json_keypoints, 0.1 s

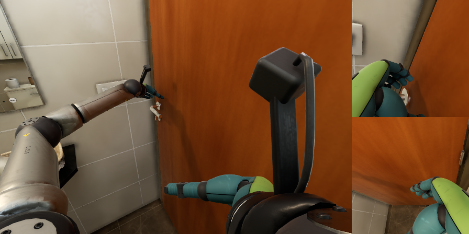R 270 140 1256, 9 79 -60, 84 -38 -38, 96, tips 15 -12 123, 21 106 124, 4 106 125, -13 107 122, -28 104 102. L 643 678 1154, 79 -17 -59, -23 -97 -3, 64, tips 15 -7 125, 21 -87 125, 4 -87 125, -12 -87 122, -27 -89 109. Camera 117 61 1477, 64 59 -50, 68 -74 0
{"right": {"points": [259.9, 45.4, 1328.2, 221.5, 162.7, 1277.8, 318.9, 118.2, 1233.3], "thumb": [14.9, -12.0, 123.1], "index": [21.1, 105.6, 124.2], "middle": [3.9, 106.3, 125.3], "ring": [-12.6, 106.7, 121.6], "little": [-28.1, 104.4, 102.2]}, "left": {"points": [548.1, 698.3, 1224.8, 633.6, 637.1, 1153.1, 652.9, 719.2, 1155.8], "thumb": [15.2, -7.4, 124.6], "index": [21.2, -86.7, 125.3], "middle": [4.1, -86.9, 125.3], "ring": [-12.4, -87.4, 121.6], "little": [-27.5, -89.1, 109.0]}}

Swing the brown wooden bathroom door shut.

{"right": {"points": [259.9, 45.3, 1328.2, 221.4, 162.6, 1277.9, 318.8, 118.1, 1233.4]}, "left": {"points": [551.5, 697.3, 1225.7, 637.1, 636.2, 1154.1, 656.4, 718.5, 1156.9], "thumb": [15.3, -7.3, 124.6], "index": [21.0, -86.5, 124.7], "middle": [4.1, -87.0, 125.4], "ring": [-12.5, -87.3, 121.6], "little": [-27.1, -88.7, 109.1]}}
